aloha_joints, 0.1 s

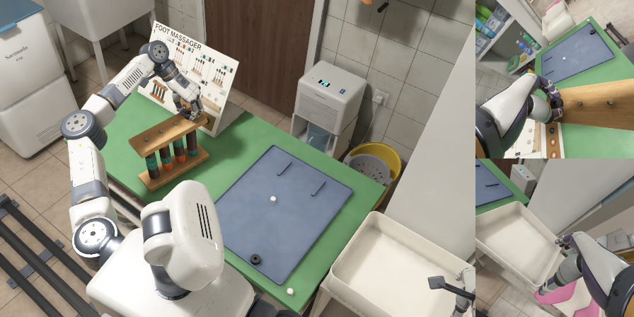R joints -33 70 76 117 86 -97 7, 354 -517 272, 0 0 -100, 100 0 0, 96, tips 15 -12 123, 21 106 124, 4 106 125, -13 107 122, -28 104 102. L joints 95 49 -82 56 122 -92 -76, 613 354 218, 1 1 -100, -7 100 1, 21, tips 17 -29 124, 24 -64 125, 6 -66 125, -10 -43 56, -22 -42 51. Torso joints 672. Base. Camera -203 -269 1186, 57 31 -76, 48 -88 0
[1.651, 0.864, -1.436, 0.971, 2.130, -1.614, -1.321, 0.22, 0.017, -0.029, 0.124, 0.024, -0.064, 0.125, 0.006, -0.066, 0.125, -0.010, -0.043, 0.056, -0.022, -0.042, 0.051, -0.574, 1.213, 1.320, 2.036, 1.497, -1.696, 0.117, 1.00, 0.015, -0.012, 0.123, 0.021, 0.106, 0.124, 0.004, 0.106, 0.125, -0.013, 0.107, 0.122, -0.028, 0.104, 0.102, 0.672, 0.000, 0.000, 0.000]

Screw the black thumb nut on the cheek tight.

[1.671, 0.730, -1.473, 0.752, 2.154, -1.825, -1.632, 0.07, 0.015, -0.040, 0.122, 0.023, -0.060, 0.124, 0.006, -0.062, 0.123, -0.010, -0.043, 0.056, -0.021, -0.041, 0.052, -0.575, 1.210, 1.320, 2.036, 1.497, -1.695, 0.116, 1.00, 0.015, -0.012, 0.123, 0.021, 0.106, 0.124, 0.004, 0.106, 0.125, -0.013, 0.107, 0.122, -0.028, 0.104, 0.102, 0.673, 0.000, 0.000, 0.000]
